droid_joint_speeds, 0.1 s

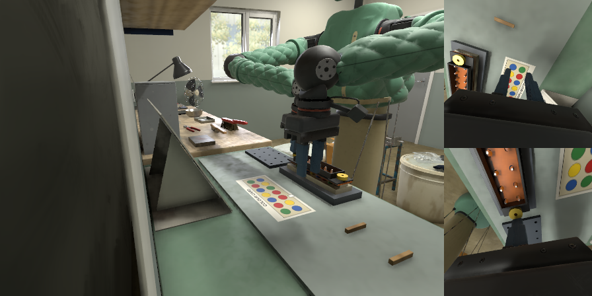R joints 81 4 -97 87 -98 92 6, 698 205 952, -4 -19 -98, 98 -20 0, 0. L joints 83 51 -93 82 -94 81 117, 889 408 992, 0 0 -100, 100 -10 0, 31. Torso joints 786. Base. Camera 1299 706 1193, -50 -81 -30, -84 54 -3

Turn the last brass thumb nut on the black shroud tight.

[-0.01, -0.12, 0.00, -0.12, 0.01, 0.01, 0.00, 1.00, 0.00, 0.00, 0.00, -0.01, 0.00, 0.00, -0.01, 0.72, 0.000, 0.000, 0.000, 0.00]
